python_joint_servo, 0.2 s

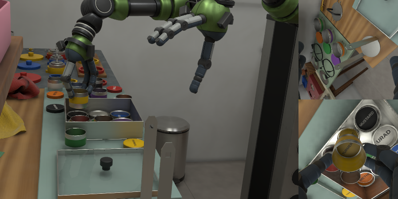R joints -21 8 82 20 -54 149, 532 -10 120, 0 1 -100, -69 -72 -1, 44, tips 0 -30 145, 12 31 147, -12 30 146. L joints 26 -23 138 0 -110 0, 369 361 286, 62 31 -72, -65 -31 -69, 126, tips 0 75 145, 12 -74 147, -12 -74 147. Torso joints 826. Base. Camera 605 1118 457, -23 -93 -30, -97 22 7
right.servo_j([-0.374, 0.136, 1.433, 0.345, -0.939, 2.596])
right.gripper.move(0.044)
right.move_thumb(0.000, -0.030, 0.145)
right.move_index(0.012, 0.031, 0.147)
right.move_middle(-0.012, 0.030, 0.146)
left.servo_j([0.447, -0.403, 2.402, -0.005, -1.929, 0.002])
left.gripper.move(0.126)
left.move_thumb(0.000, 0.075, 0.145)
left.move_index(0.012, -0.074, 0.147)
left.move_middle(-0.012, -0.074, 0.147)
torso.move(0.826)
base.move(0.000, 0.000, 0.000)

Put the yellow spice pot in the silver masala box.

right.servo_j([-0.379, 0.135, 1.430, 0.346, -0.931, 2.593])
right.gripper.move(0.029)
right.move_thumb(0.000, -0.020, 0.143)
right.move_index(0.012, 0.021, 0.145)
right.move_middle(-0.012, 0.020, 0.145)
